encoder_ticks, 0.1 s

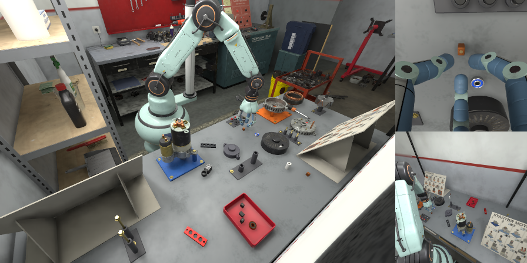R joints -49 29 112 -7 35 -5, 294 347 57, 0 0 -100, 50 86 0, 21, tips 0 -18 147, 16 10 146, -16 9 147. Torso joints 308. Base. Camera 803 -302 658, -64 41 -65, 55 84 -1
1492,2383,3324,1967,2450,1988,21,0,-18,147,16,10,146,-16,9,147,308,0,0,2048

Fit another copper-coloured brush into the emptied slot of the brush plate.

1493,2394,3330,1966,2427,1995,21,0,-19,147,16,9,146,-17,10,147,308,0,0,2048
